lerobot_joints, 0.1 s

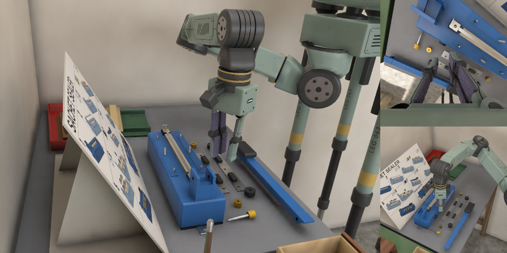R joints 48 103 -71 121 -68 99 59, 593 104 875, 0 0 -100, 32 -95 0, 23. Torso joints 539. Base. Camera 986 619 1201, -47 -79 -40, -87 48 7
{"j1.pos": 47.6, "j2.pos": 103.4, "j3.pos": -70.7, "j4.pos": 121.0, "j5.pos": -68.2, "j6.pos": 99.0, "j7.pos": 58.7, "grip.pos": 19, "t1.pos": 538.7, "forward.pos": 0.0, "left.pos": 0.0, "turn_left.pos": 0.0}

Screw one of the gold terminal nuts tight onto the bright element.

{"j1.pos": 43.1, "j2.pos": 102.2, "j3.pos": -73.9, "j4.pos": 122.8, "j5.pos": -70.8, "j6.pos": 96.6, "j7.pos": 38.6, "grip.pos": 19, "t1.pos": 539.8, "forward.pos": 0.1, "left.pos": 0.0, "turn_left.pos": 0.0}
